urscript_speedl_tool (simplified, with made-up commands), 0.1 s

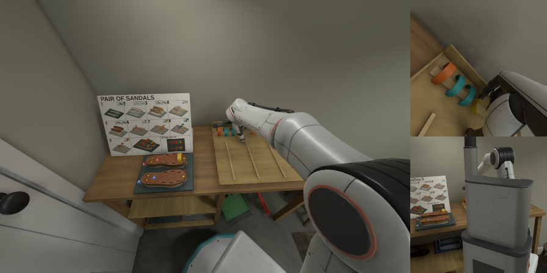R 210 554 555, 34 94 -1, 8 -2 100, 49, tips 21 23 176, 22 124 178, 9 62 105, -14 57 94, -30 55 85. Base. Head 43 46. Camera 1386, 0 72 69, 100 0 0

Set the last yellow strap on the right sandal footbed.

speedl(in_tool([0.000, 0.015, -0.001, 0.00, 0.00, 0.00]), a=5)
rq_move(177)
set_thumb([0.000, 0.013, 0.000])
set_index([0.000, 0.000, 0.000])
set_middle([0.000, 0.000, 0.000])
set_ring([0.000, 0.000, 0.000])
set_little([0.000, 0.000, 0.000])
set_base([0.000, 0.000, 0.00])
set_head([0.00, 0.00])
